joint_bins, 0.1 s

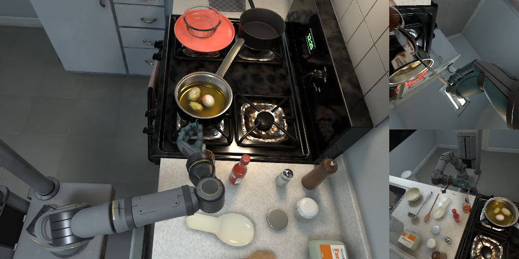R joints -157 -28 -138 65 57 93 172, 474 234 1165, 34 94 -9, -91 30 -30, 0, tips 12 34 104, 20 45 106, 6 45 105. Torso joints 432. Camera 439 -152 1833, 4 49 -87, 100 2 5

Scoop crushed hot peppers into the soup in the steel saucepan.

128 129 128 129 128 127 128 0 128 128 128 128 128 128 128 128 128 128
